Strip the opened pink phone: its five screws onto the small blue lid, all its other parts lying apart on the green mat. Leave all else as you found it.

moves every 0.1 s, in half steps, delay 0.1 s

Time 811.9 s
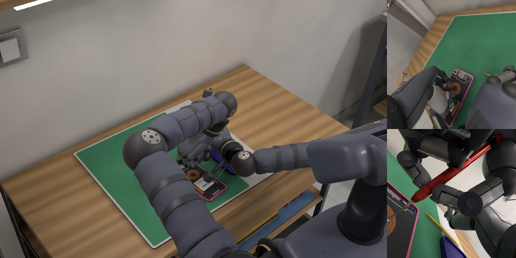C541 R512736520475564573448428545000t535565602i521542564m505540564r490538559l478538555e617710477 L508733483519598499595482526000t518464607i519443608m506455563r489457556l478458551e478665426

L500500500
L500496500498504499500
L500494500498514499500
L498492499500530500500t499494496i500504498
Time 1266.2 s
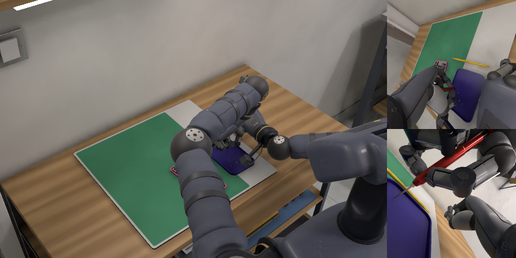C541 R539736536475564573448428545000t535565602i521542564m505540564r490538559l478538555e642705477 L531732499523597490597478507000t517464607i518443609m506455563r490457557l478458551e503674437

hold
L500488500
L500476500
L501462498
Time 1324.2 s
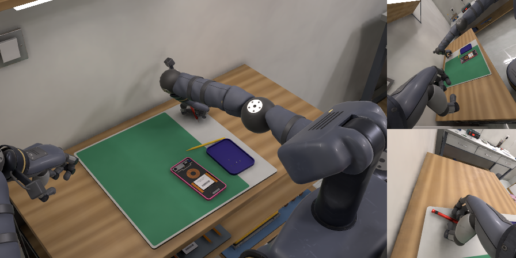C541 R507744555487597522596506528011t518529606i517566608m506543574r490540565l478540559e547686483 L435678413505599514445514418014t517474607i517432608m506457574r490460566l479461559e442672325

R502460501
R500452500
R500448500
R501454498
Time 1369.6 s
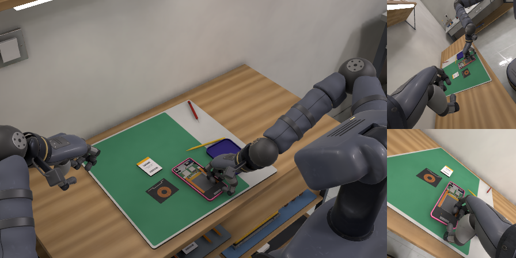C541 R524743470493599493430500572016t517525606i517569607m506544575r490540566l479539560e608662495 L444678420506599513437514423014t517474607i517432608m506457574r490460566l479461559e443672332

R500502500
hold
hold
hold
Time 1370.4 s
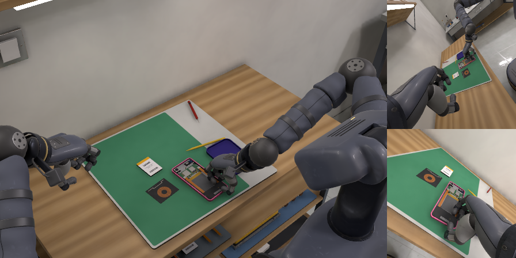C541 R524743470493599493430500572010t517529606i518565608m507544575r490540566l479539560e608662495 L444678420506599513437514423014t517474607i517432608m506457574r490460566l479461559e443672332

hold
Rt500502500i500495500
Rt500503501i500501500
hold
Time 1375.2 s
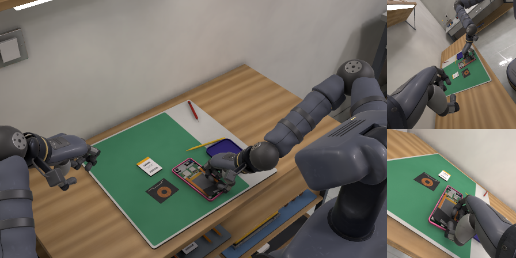C541 R522742472487599499431491572008t517530607i518563608m507543575r490540566l478539560e607664495 L444678420506599513437514423014t517474607i517432608m506457574r490460566l479461559e443672332

Rt499502500
hold
hold
Rt500499501
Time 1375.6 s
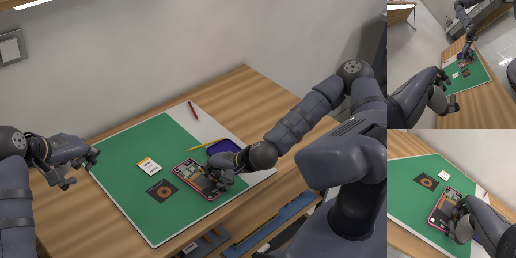C541 R521742472487599500431491572005t517533606i518563608m507543575r490540566l478539560e607664495 L444678420506599513437514423014t517474607i517432608m506457574r490460566l479461559e443672332

hold
Rt501498501
hold
Rt501497501
Rt500497501
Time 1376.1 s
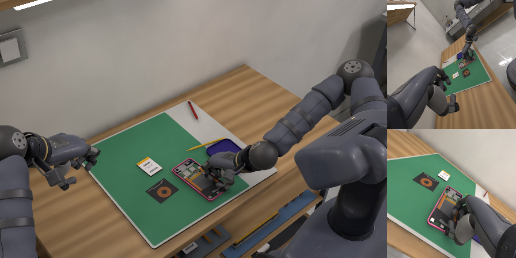C541 R521742473487599500431491572005t517533606i518563608m507543575r490540566l478539560e607664495 L444678420506599513437514423014t517474607i517432608m506457574r490460566l479461559e443672332

Rt500497501
Rt500497501
hold
Rt500497502
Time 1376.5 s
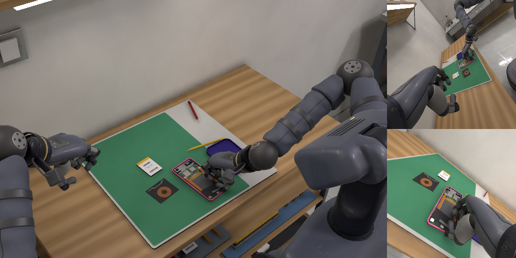C541 R521742473487599500431491572006t518532606i518563608m507543575r490540566l478539560e607664495 L444678420506599513437514423014t517474607i517432608m506457574r490460566l479461559e443672332

hold
hold
hold
R501498498t499491503i499506500
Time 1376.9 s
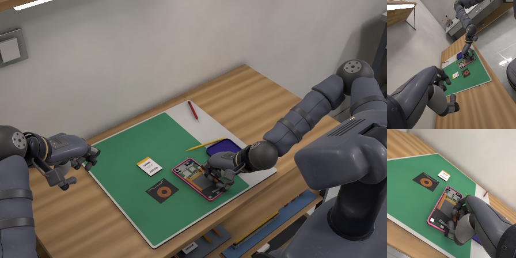C541 R521742473487599500431491572007t518531606i518563608m507543575r490540566l478539560e607664495 L444678420506599513437514423014t517474607i517432608m506457574r490460566l479461559e443672332

R501494498t499489503
R500492500498502499500t499489503
R498490499497506497500t500494500
R490490490497510495500t500500498
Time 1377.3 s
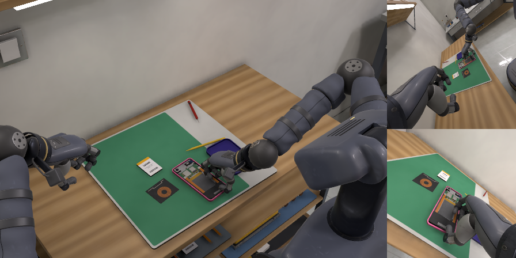C541 R521741472488599499432492573020t517521609i517568608m507543575r490540566l478539560e607663495 L444678420506599513437514423014t517474607i517432608m506457574r490460566l479461559e443672332

R484494479495512493500t500504497
R480498473494512492500t500505498
R482502475495512493500e454490490
R492502485498508496500
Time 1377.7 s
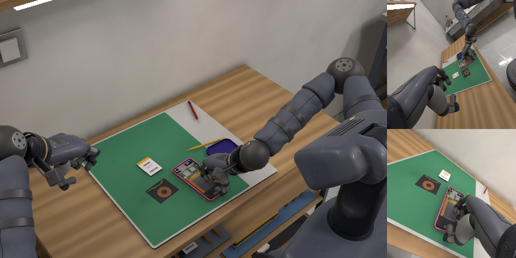C541 R518740468492600496438499579017t517524606i517568608m507543575r490540566l478539560e600662494 L444678420506599513437514423014t517474607i517432608m506457574r490460566l479461559e443672332

R498502496t500501500
hold
hold
hold
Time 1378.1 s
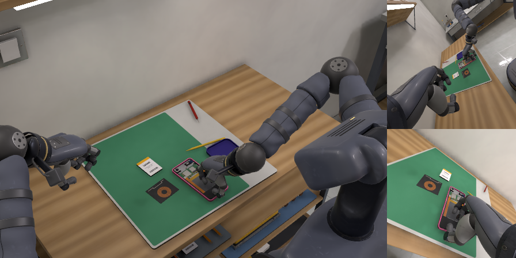C541 R518740467493600496440500580016t517525606i517568608m507543575r490540566l478539560e596661493 L444678420506599513437514423014t517474607i517432608m506457574r490460566l479461559e443672332

hold
R509500502492492509500
R516500506488486518500
R521502507485484521500
R519504505487484523500
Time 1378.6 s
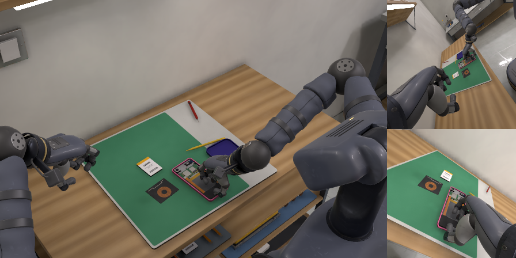C541 R519741467487599491436499577016t517525606i517568608m507543575r490540566l478539560e604663494 L444678420506599513437514423014t517474607i517432608m506457574r490460566l479461559e443672332

R513506503490490515500
R507506501495494509500
R500506500
R500506500
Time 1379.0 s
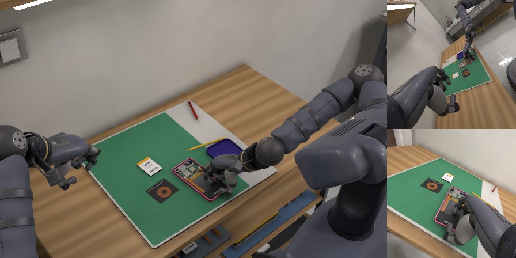C541 R521741467477596482430497571016t517525606i517568608m507543575r490540566l478539560e616668496 L444678420506599513437514423014t517474607i517432608m506457574r490460566l479461559e443672332

R500504500
hold
R500502500
hold
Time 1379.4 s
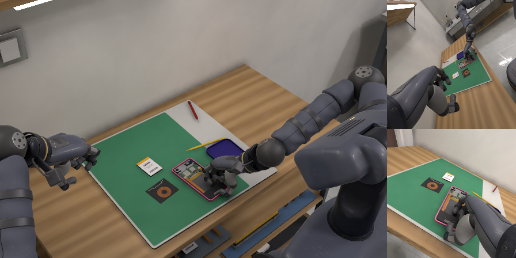C541 R521742467477595482430496571016t517525606i517568608m507543575r490540566l478539560e616669496 L444678420506599513437514423014t517474607i517432608m506457574r490460566l479461559e443672332

hold
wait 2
R500500500
R500496500
R500488500
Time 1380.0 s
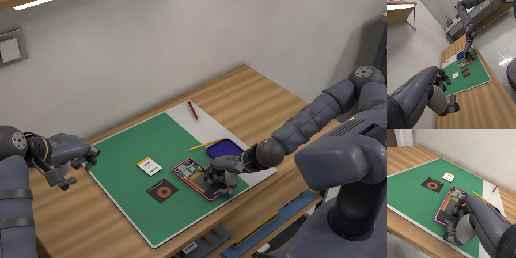C541 R521742467477596482430497571016t517525606i517568608m507543575r490540566l478539560e616669496 L444678420506599513437514423014t517474607i517432608m506457574r490460566l479461559e443672332

R500478500e503480497
R500470500497500500500e508474496
R502466501e509474495
R502458501497500500500
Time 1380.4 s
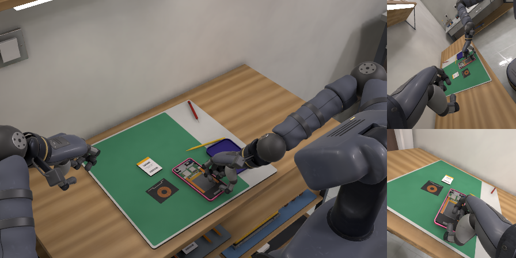C541 R521737467477595481430497571016t517525606i517568608m507543575r490540566l478539560e617666496 L444678420506599513437514423014t517474607i517432608m506457574r490460566l479461559e443672332

R502456501496500502500
R502472501
hold
hold
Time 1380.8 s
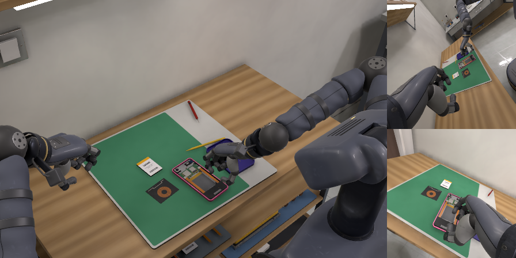C541 R522730468476595479430498571016t517525606i517568608m507543575r490540566l478539560e620661494 L444678420506599513437514423014t517474607i517432608m506457574r490460566l479461559e443672332

hold
Rt500499501i500501502
Rt501494509i499508511
Rt501481517i498522517
Rt500471516i498530513
Rt498470507i500524505
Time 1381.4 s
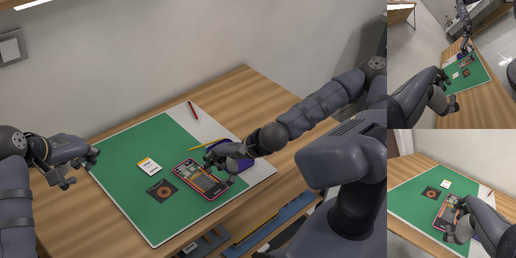C541 R522730468476595479430498571028t518518616i516579620m507543575r490540566l478539560e620661494 L444678420506599513437514423014t517474607i517432608m506457574r490460566l479461559e443672332

Rt498481501
Rt498491499i501506499
Rt499497499
Ri500502499
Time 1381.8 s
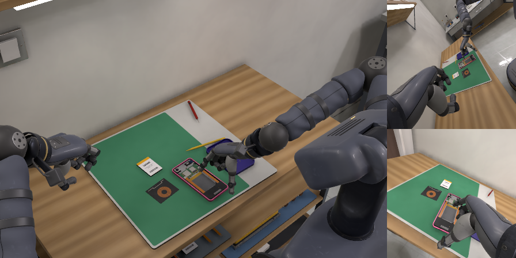C541 R522730468476595479430498571069t516489623i516603624m507543575r490540566l478539560e620661494 L444678420506599513437514423014t517474607i517432608m506457574r490460566l479461559e443672331

hold
R502494501499500502500t499512501i499493501
R503484505496500502500t499517502i499488501
R505492507496500502500t500516501
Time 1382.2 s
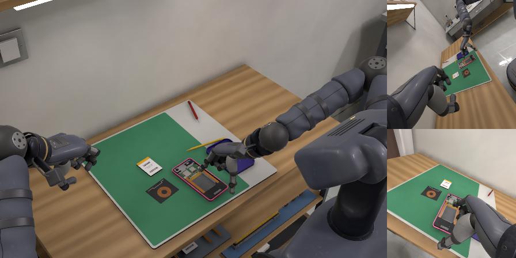C541 R522730468476595478430498571066t515491623i515600625m507543575r490540566l478539560e621661494 L444678420506599513437514423014t517474607i517432608m506457574r490460566l479461559e443672331

R503516503t500512500
R500532500t500511500i500494499
R500530500t500513500i500491500
R500520500t500512500i500490500e496506502
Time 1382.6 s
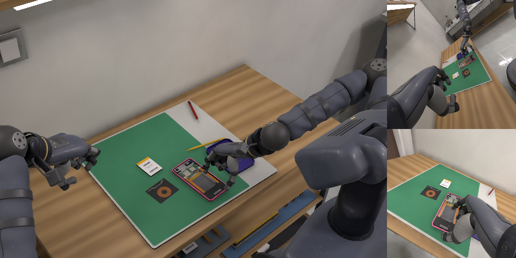C541 R522732469475594477430499572042t515509624i515589626m507543575r490540566l478539560e622663495 L444678420506599513437514423014t517474607i517432608m506457574r490460566l479461559e443672331

Rt500510500i500489500
Rt500508500i500489500
Rt500508500i500487500
Rt500509500i500486500
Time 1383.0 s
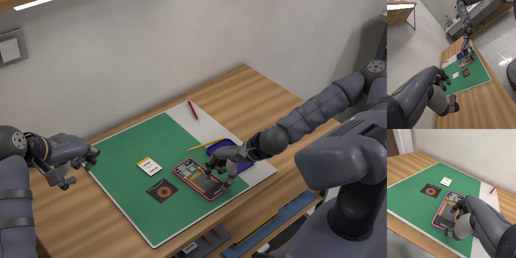C541 R522734468475594477430499571022t515523625i515576626m507543575r490540566l478539560e621664495 L444678420506599513437514423014t517474607i517432608m506457574r490460566l479461559e443672332

Rt501508498i501489498m500500499r500500499l501500499
Rt500502500i500495500m499500500r499500500l501500500
Rt500504499i501493498m499500499l500500499
Rt501515495i503482494m500500497r500500498l500500498
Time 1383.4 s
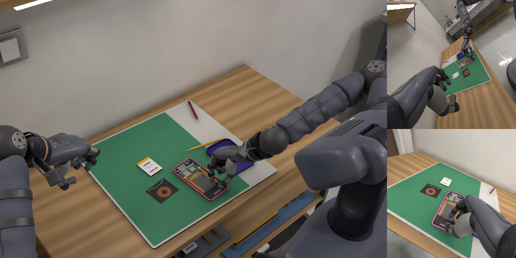C541 R522734469475594477430499571006t515532624i515562625m507543574r490540566l479539560e621664495 L444678420506599513437514423014t517474607i517432608m506457574r490460566l479461559e443672332

Rt500502499i500497499m500501500r500500501l500500499
Rt501509497i501492497m500500499r500500499l500500499
Rt499493503i498510503m500500502r500500501l500500501
hold
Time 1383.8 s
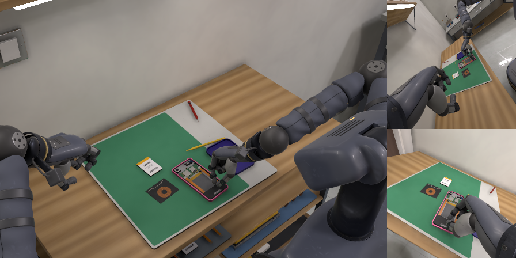C541 R522734469475594477430499571000t515538622i517553623m506544573r490540565l479539558e621664495 L444678420506599513437514423014t517474607i517432608m506457574r490460566l479461559e443672332

Rr500500501
hold
hold
hold
hold
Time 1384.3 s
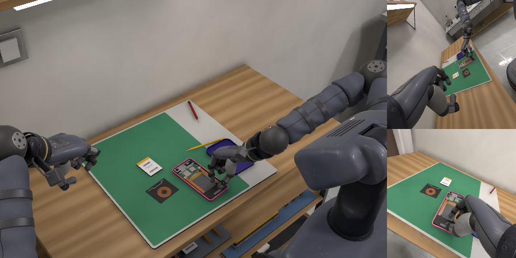C541 R522734469475594477430499571005t515532625i515561625m506544574r490540566l478539559e621664495 L444678420506599513437514423014t517474607i517432608m506457574r490460566l479461559e443672332

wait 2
R498508496
R495514493
R495514496
R498510499
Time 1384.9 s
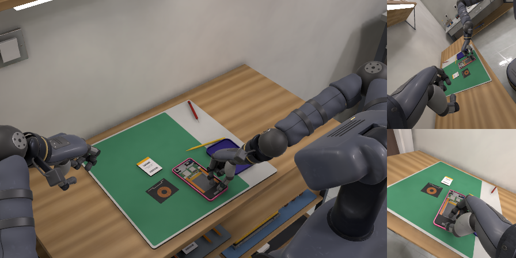C541 R521736468475594477430499571005t515532625i515561625m506544574r490540566l478539559e620665495 L444678420506599513437514423014t517474607i517432608m506457574r490460566l479461559e443672332

R502506501
R502504501
R500504500
hold
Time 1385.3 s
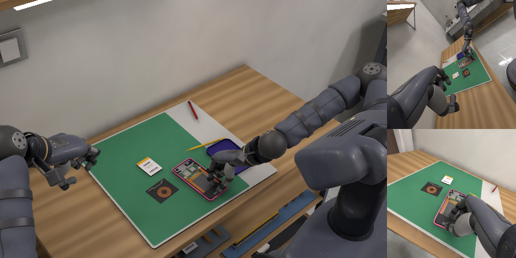C541 R521738468475594477430499571005t515532625i515561625m506544574r490540566l478539559e620666495 L444678420506599513437514423014t517474607i517432608m506457574r490460566l479461559e443672332

hold
R500504500t501500500
hold
hold
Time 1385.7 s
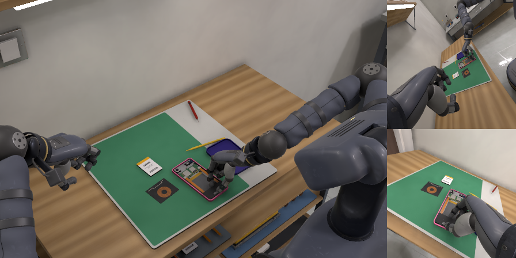C541 R521738468475594477430499571005t515532625i515561625m506544574r490540566l478539559e619666495 L444678420506599513437514423014t517474607i517432608m506457574r490460566l479461559e443672332

hold
R500500500t501498499i500502500
R500498500
R501496498t500498500
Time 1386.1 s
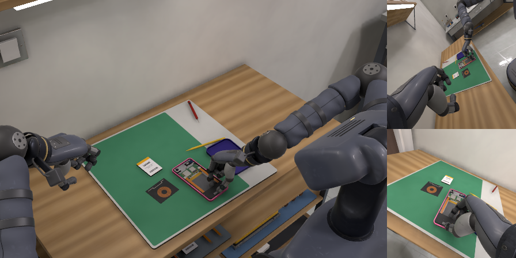C541 R521738468475594477430499571006t516531624i516562625m506544574r490540566l478539559e620666495 L444678420506599513437514423014t517474607i517432608m506457574r490460566l479461559e443672332

hold
R501500498
hold
R500502500t500501500
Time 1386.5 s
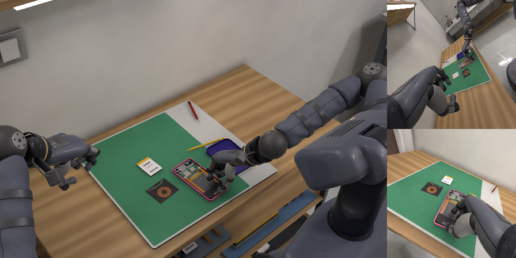C541 R522737467475594477430499572008t515530624i516562625m506544574r490540566l478539559e620666495 L444678420506599513437514423014t517474607i517432608m506457574r490460566l479461559e443672332

R500502500
R500502500
R500502500
hold
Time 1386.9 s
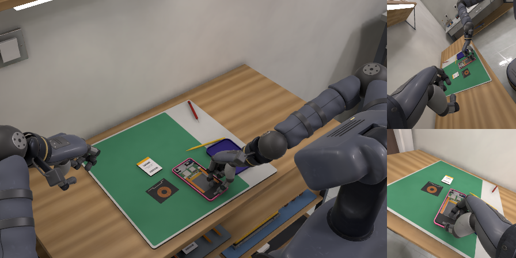C541 R522738468475594477430499571007t516531624i516562625m506544574r490540566l478539559e620667496 L444678420506599513437514423014t517474607i517432608m506457574r490460566l479461559e443672332

Rt499500500
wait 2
Rt500504500i500497500
R501502498
Rt500504500i500496500
Rt500499500i500496500
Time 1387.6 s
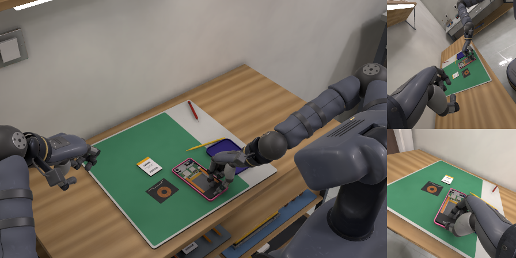C541 R522738467475594477430499571003t515534624i516560625m506544574r490540566l478539559e620667496 L444678420506599513437514423014t517474607i517432608m506457574r490460566l479461559e443672332

hold
Rt500502499i500499499
Rt501507498i501496498m500500498r500501498l501500499
Rm500500497r500500497l501500497
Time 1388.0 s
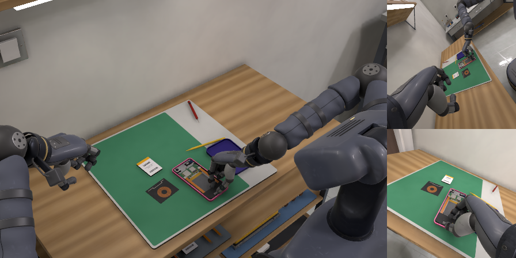C541 R522738467475594477430499572003t515533624i516559625m506544574r490540566l478539559e620667496 L444678420506599513437514423014t517474607i517432608m506457574r490460566l479461559e443672332

Rm500500497
Rt500506499m500500497r500500497
Rm500500497r500500497l500500498
Rm500500497
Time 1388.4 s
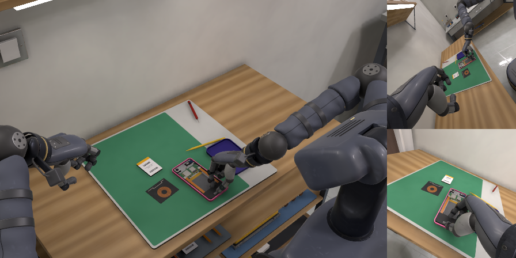C541 R522738467475594477430499571003t515534624i516559625m506544571r490540562l479539556e620667496 L444678420506599513437514423014t517474607i517432608m506457574r490460566l479461559e443672332

hold
Rm500500497r500501498l500501499
hold
hold
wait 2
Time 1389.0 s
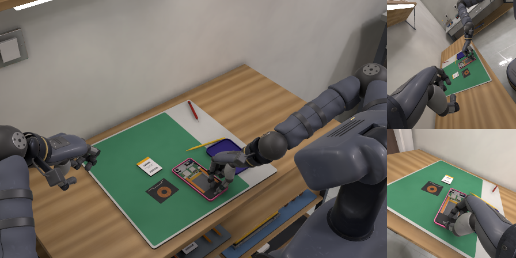C541 R522738467475594477430499572003t515534624i516559625m507544567r490541559l478540554e620667496 L444678420506599513437514423014t517474607i517432608m506457574r490460566l479461559e443672332

R500498500
hold
R500496500
R500494500
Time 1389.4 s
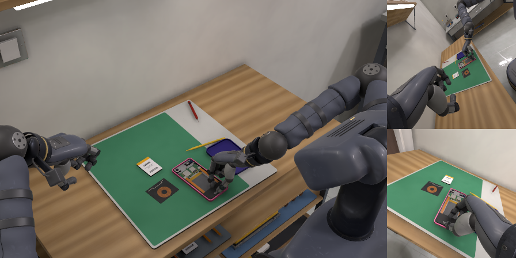C541 R522738467475594477430499571002t515534624i516559625m507544566r490541559l478540554e620667496 L444678420506599513437514423014t517474607i517432608m506457574r490460566l479461559e443672332

R500492500
R500490500
R500482500
R495476496
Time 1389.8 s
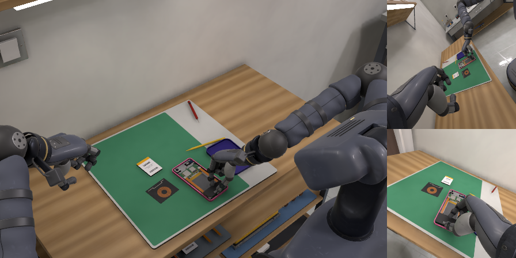C541 R522736467475594477430499572002t515534624i516559625m507544566r490541559l478540554e620666495 L444678420506599513437514423014t517474607i517432608m506457574r490460566l479461559e443672332

R478480482e470482499
R459492468e440486500
R440500456e416496498
R433506450e403504492
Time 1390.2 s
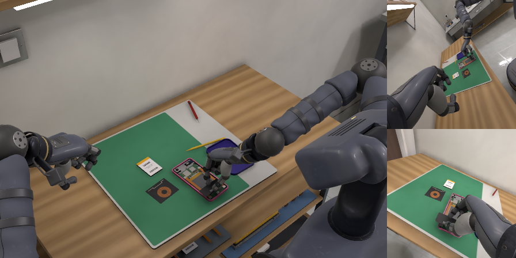C541 R517733464475594477430499571002t515534624i516559625m507544566r490541559l478540554e614663495 L445678420506599513437514423014t517474607i517432608m506457574r490460566l479461559e443672332

R437506453e412504490
R453508463e434504489
R472516477
R488522490
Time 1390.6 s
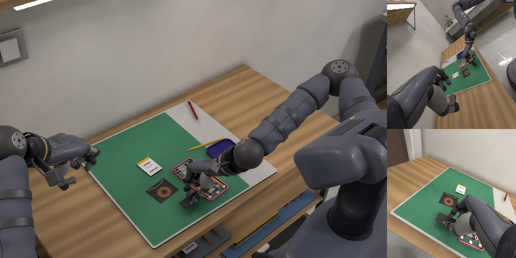C541 R504734454475594477430499571002t515534624i516559625m507544566r490541559l478540554e595663493 L444678420506599513437514423014t517474607i517432608m506457574r490460566l479461559e443672332

R497522497
R500518500
R502512501
R500508500
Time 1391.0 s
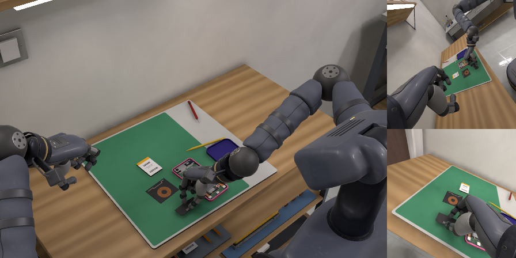C541 R502739453475594477430499572002t515534624i516559625m507544566r490541559l478540554e592667493 L444678420506599513437514423014t517474607i517432608m506457574r490460566l479461559e443672332

hold
hold
hold
Rt501505499i500496499r500501500
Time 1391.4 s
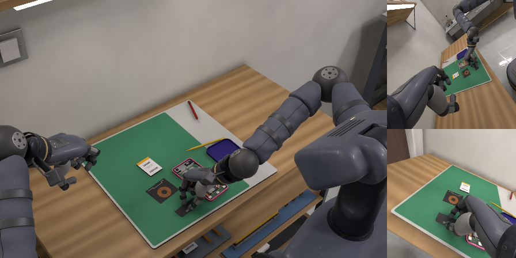C541 R502740453475594477430499571002t515534624i516559625m507544566r490541559l478540554e592668493 L444678420506599513437514423014t517474607i517432608m506457574r490460566l479461559e443672332

Rt501501499i500500499m500500502r500500502l501500502
Rt500497500i499503500m500501504l500500503
Rt500495500i499505500m500500505r500497504l500500503
Rt500495500i499505501m500501504r500498503l500500503
